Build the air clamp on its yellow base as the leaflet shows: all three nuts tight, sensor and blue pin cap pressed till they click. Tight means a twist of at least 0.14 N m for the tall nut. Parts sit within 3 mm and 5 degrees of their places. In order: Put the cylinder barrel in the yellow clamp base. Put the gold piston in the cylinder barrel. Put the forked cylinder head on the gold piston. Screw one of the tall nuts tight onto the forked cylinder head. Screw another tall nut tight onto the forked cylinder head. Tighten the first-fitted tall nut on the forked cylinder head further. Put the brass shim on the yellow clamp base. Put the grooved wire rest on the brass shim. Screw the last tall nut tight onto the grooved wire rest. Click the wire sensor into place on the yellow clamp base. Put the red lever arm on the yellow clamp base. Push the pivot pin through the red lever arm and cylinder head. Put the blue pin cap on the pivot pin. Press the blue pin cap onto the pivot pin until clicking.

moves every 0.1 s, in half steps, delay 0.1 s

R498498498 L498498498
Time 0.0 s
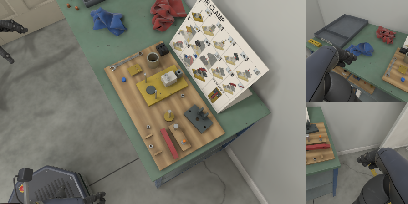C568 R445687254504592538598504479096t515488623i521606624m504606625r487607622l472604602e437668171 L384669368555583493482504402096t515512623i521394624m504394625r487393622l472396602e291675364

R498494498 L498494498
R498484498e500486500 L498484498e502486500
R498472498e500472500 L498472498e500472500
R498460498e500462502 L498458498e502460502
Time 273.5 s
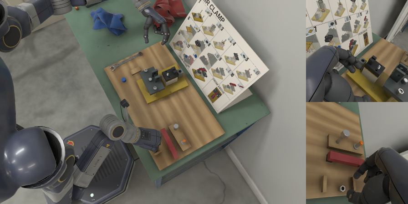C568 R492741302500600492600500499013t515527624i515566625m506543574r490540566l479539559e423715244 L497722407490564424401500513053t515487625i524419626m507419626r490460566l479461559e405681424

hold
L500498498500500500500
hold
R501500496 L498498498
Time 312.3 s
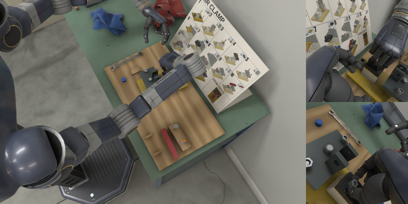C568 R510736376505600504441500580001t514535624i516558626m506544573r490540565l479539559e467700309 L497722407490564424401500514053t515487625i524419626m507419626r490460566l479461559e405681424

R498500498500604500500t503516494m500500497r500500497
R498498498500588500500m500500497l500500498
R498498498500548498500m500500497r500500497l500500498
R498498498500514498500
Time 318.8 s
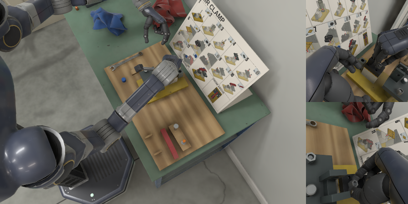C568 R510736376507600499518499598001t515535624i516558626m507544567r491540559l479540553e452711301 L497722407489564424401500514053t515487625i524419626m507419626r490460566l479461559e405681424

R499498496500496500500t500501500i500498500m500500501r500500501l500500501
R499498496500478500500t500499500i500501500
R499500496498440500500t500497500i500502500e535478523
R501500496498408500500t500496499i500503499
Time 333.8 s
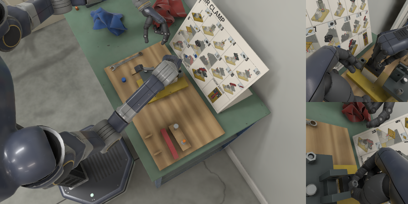C568 R510736376507600500518499598001t514535624i516557625m507544568r490540560l479539554e452711300 L497722407490564424401500514053t515487625i524419626m507419626r490460566l479461559e405681424

Rt503513496i502486495r500500498l500500498
R496498497500498500500t501506498i500494498m500500499r500500499l500500499
R496498497500494500500t500499500i500501500m500500502r500499501l500499501
R499500496498464500500t500498500i500502500m500500502r500500502
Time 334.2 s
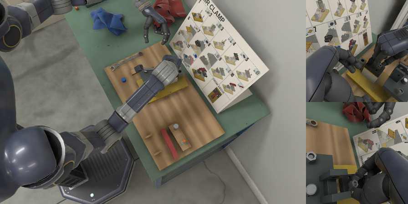C568 R510736376507600500517499599002t514534624i516558626m507544566r491540558l479539552e452711300 L497722407490564424401500514053t515487625i524419626m507419626r490460566l479461559e405681424

R499500496498424500500t500497500i500503500
R501498496500402502500t500497500i500503500
R503498496502396502500t500497500
R503498496502400500500t500499500
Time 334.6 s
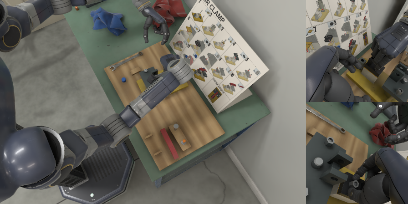C568 R510736376506600502460500591007t514531624i516561626m507544568r491540560l479539554e462706304 L497722407490564424401500514053t515487625i524419626m507419626r490460566l479461559e405681424

R501496496500406500500t501500500i500502500m500500502r500500502l501500502
R497496494500426500500i500502499
R497496494502462500500
Ri499501500m500500502r500500502l500500502 L497498496
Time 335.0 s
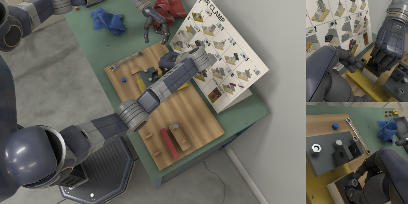C568 R510736376503600506414500551009t514530624i516563625m507544569r491540562l479539555e477691311 L497722407490564424401500514053t515487625i524419626m507419626r490460566l479461559e405681424

Rm500499503
Rm499499504r500500502l500500502
R498500498m499500502r500500502l500500502
Rt500502500i500496500m500500502r499500503l500501502
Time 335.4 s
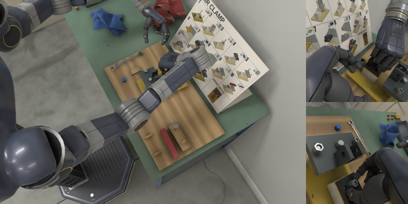C568 R510736375503600507413500550009t515530624i515564626m506543573r491540564l479539557e478689311 L497722407490564424401500514053t515487625i524419626m507419626r490460566l479461559e405681424

R498498498500502500500t501504500i501495500m500500501
R498498498500504500500i501494500
Rt500504500i501494500
R499500496500506500500i500499500
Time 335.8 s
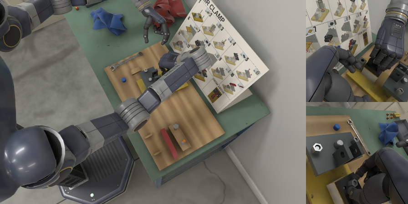C568 R510736376503600506414500551003t515533624i516560626m506543574r490540566l479539559e477690311 L497722407490564424401500514053t515487625i524419626m507419626r490460566l479461559e405681424

R499500496500534500500i500496499
R498500498500568500500t501507497i501490496m500500498r500501498l500500499
R496500497500590500500t502513495i503484494m500500497r500500497l500500497e431572471
R496500497500600500500t503515495i503484494m500500497l501500497
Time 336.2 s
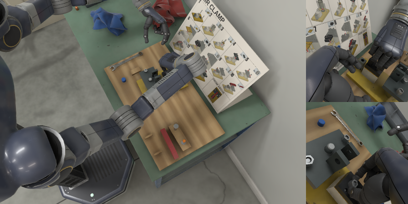C568 R510736376505600504437500578002t514534624i516558626m506543573r490540565l479540559e472697308 L497722407490564424401500514053t515487625i524419626m507419626r490460566l479461559e405681424

R498498498500604500500m500500497r500500497
R498498498500606500500m500500497r500500497l501501498
R496498497500578498500m500500497l501500498
R496498497502534498500m500500497r500500497l500500498
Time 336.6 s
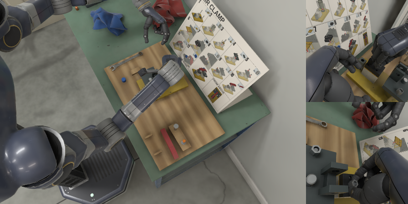C568 R510736375507600499509500600001t514535624i517558625m506544569r490540562l479540555e455710301 L497722407490564424401500514053t515487625i524419626m507419626r490460566l479461559e405681424

Rm500500497l500500498
R498498498500500500500
Rm500500498r500500498l500500498
Rt502506498i501493498m500500499r500500499l500500499
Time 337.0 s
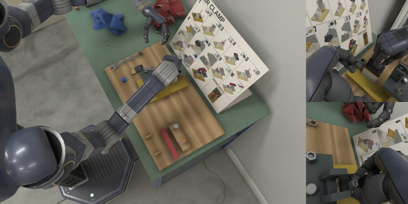C568 R510736375507600500518499598001t514535624i517558625m506544566r490540559l479540553e453712300 L497722407489564424401500514053t515487625i524419626m507419626r490460566l479461559e405681424

R496498497500496500500t499500500i500501500m500500501r500500501l500500501
R496498497498468500500t500498500i500502500
R497500496498428500500t500497500i500503500
R501500496500404500500t501497500i500503500
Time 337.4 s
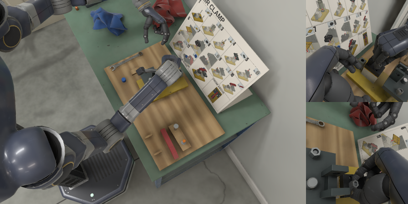C568 R510736375507600500499500600004t513533624i516560626m506544567r490540560l478540554e454711300 L497722407490564424401500514053t515487625i524419626m507419626r490460566l479461559e405681424

R503498496502396500500
R503498496502398500500t500499500
R501496496500404502500i500501500
R497498494500422502500i500501500
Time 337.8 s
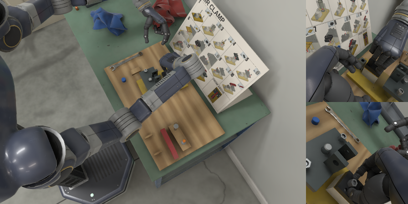C568 R511736376505600506430500571007t514531624i516563626m506544567r490540560l478540554e470699307 L497722407490564424401500514053t515487625i524419626m507419626r490460566l479461559e405681424

R497498494500460500500m500500501
Rr500500501l500500501
R497498496m500500502r500500502
R499498496500500500500m500500502l500500502
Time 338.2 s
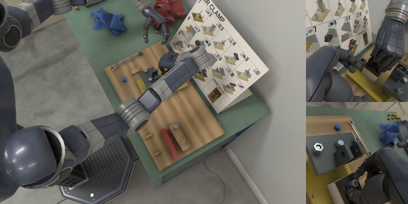C568 R510736375503600506413500550008t514531624i516563626m506544568r490540561l478540554e478689311 L497722407490564424401500514053t515487625i524419626m507419626r490460566l479461559e404681424

Rt501500500m500500502r500500502l501499503
Ri499500500m500500502r500501503
Rm500500502r500501503l501499503
Rm500500502r500500502
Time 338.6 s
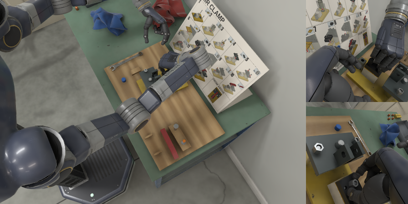C568 R510736375503600506413500550008t515531624i516564626m506544570r490540564l479539557e478689311 L497722407490564424401500514053t515487625i524419626m507419626r490460566l479461559e405681424

Rt500499500m500500502
Rm500500502r500500501
Rm500500502
Rm500500502
hold
Rt500501501i500496500l500500501
Rt501504501i501493500
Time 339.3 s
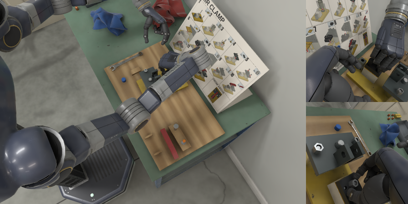C568 R510736375503600506413500550009t515530624i515564626m507543574r490540566l479539559e478689311 L497722407490564424401500514053t515487625i524419626m507419626r490460566l479461559e405681424

R498498498500504500500
Rt500506500i501493500
R499498496500504500500t500506499i500498499
R499498496502530500500t500503499i501495498e477528491
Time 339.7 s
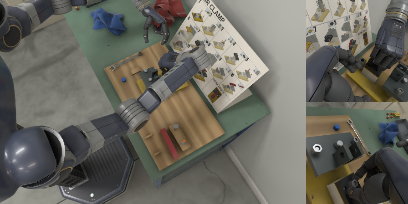C568 R510736376503600506414500552003t515534625i516559627m507543574r490540566l479539560e478690311 L497722407490564424401500514053t515487625i524419626m507419626r490460566l479461559e405681424

R499500496500566500500t501509497i502489496m500500499r500500499l500500498
R498500498500588498500t502514495i503483494m500500497r500500497l501500497
R498498498500598498500t503517494i503481493
R498498498500604500500m500500497r500500497l501501497
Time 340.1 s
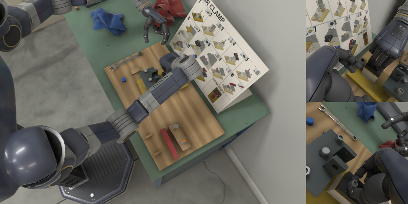C568 R510736376506600503452500588001t514535624i517558626m507544572r490540564l479539558e468701306 L497722407490564424401500514053t515487625i524419626m507419626r490460566l479461559e405681424

R498500498500606500500m500500497r500500497
R498498498502582500500m500500497l500500498
R498498498502538500500m500500497r500500497l500500498
R498498498
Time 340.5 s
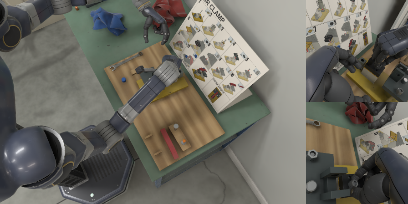C568 R510736375507600500516499599000t514535624i517558626m507544569r490540561l479539555e454711300 L497722407490564424401500514053t515487625i524419626m507419626r490460566l479461559e405681424

Rm500500497r500501497l500501498
hold
Rt502508498i501491497m500500499r500500499l500500499
R499498496500498500500t499500500i500501500m500500502r500499501l500499501
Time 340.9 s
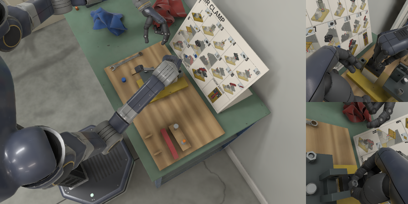C568 R510736375507600500517499599000t514535624i517558626m507544566r490541558l479540553e453711299 L497722407490564424401500514053t515487625i524419626m507419626r490460566l479461559e405681424

R497498496498472500500t500499500i500502500m500500502
R499498496498432500500t500497500i500502500
R501500496500404500500t501496500i500503500e562458534
R503500496502396500500t500495500i499504500m500500502r500500502l500500502
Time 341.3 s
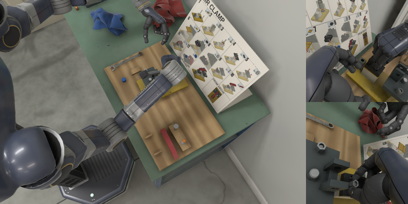C568 R510736375507600501483501598005t514533625i517561626m507544568r490540559l478539554e458709301 L497722407490564424401500514053t515487625i524419626m507419626r490460566l479461559e405681424

R500498498502398500500t501498500i499504499m500499503r500500503l500500503
R501496496500404500500i499502499m500499504r500500504l500500503
R497496494500420502500m500499503r500501503l501500504
R499496494502456500500m500500502r500501503l501500502
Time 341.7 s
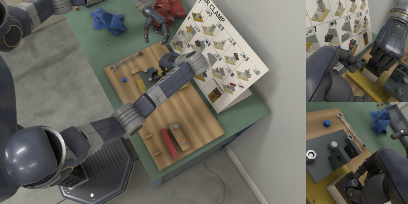C568 R510736375504600505420500560009t515530625i516564625m507543571r491540563l478539557e474695309 L497722407490564424401500514053t515487625i524419626m507419626r490460566l479461559e405681424

R499498496i499499500m500500502r500500502l500500502
Rr500500502l500500501
Ri500499500m499501502
Rt500505500i501495500
R498500498500502500500
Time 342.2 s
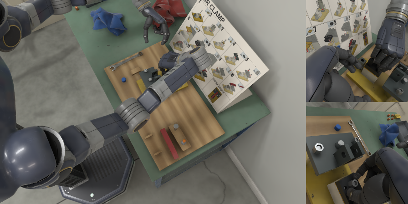C568 R510736375503600507413500550008t515530625i515564625m507543574r491540566l479539559e478690311 L497722407490564424401500514053t515487625i524419626m507419626r490460566l479461559e405681424

R498498498500504500500t500505500i500495500
Rt500505500i500499500
R499498496500512500500t500502499i500497499
R498500498500544500500t501508497i501491497m500500498r499500499l500500499
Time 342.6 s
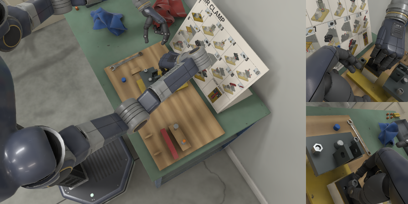C568 R510736375503600506414500551003t515534625i516560626m506544574r491540566l479539559e477690311 L497722407490564424401500514053t515487625i524419626m507419626r490460566l479461559e405681424

R496500497500576500500t501513495i502485495m500500497r499500497l501500497
R496498497500594500500t502516494i503485494
R496498497500602500500m500500497r500500497
R498498498500604500500m500500497r500500497l501500497
